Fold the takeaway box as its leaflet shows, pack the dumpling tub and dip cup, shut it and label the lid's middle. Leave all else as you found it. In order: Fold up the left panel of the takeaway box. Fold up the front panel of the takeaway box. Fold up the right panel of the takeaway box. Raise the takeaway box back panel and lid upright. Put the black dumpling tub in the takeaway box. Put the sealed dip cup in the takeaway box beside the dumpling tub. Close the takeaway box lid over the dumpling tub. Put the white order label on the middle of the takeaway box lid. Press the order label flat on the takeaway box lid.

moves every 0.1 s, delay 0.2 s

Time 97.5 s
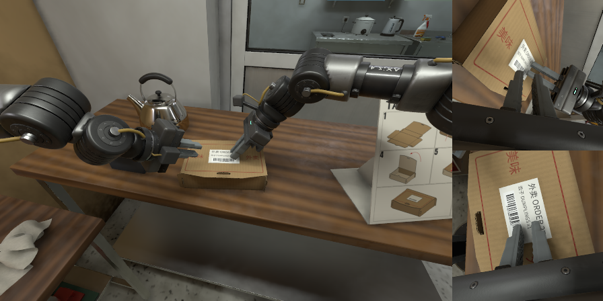C540 R505594357446584503504500600013e589528312 L482580347563555556548417528014e374534309 E507539

R482502500 L465497512507512512540
R492507500 L465497512508512512535
R499509501 L465497513508512512500
R501508500 L465497513508512513500
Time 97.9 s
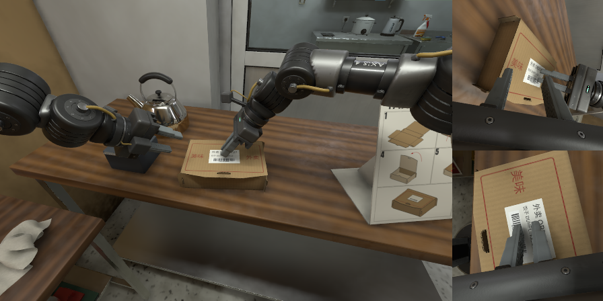C540 R498592357446584502504500600013e583527313 L467578351562560551565425510042e363536298 E507539

L464497513507511513500
R500505500 L463498513507511512500e492498486
R497500500 L464498513507512512500
R493495500 L465497513508512512500
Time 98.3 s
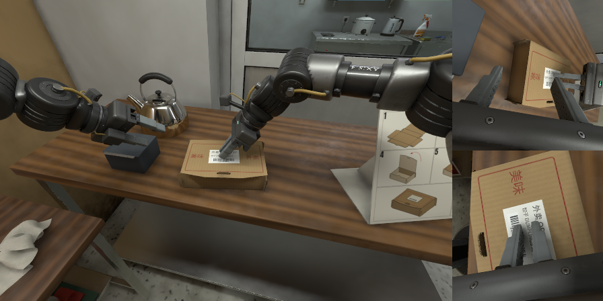C540 R497594357446584503504500600013e583528313 L450576357559566547578439488070e357538291 E507539

R484494500 L467497513507511512500
R478497500 L469497511507510511500
R482503500 L474498509506508509500
R491507500 L479499507504506507500
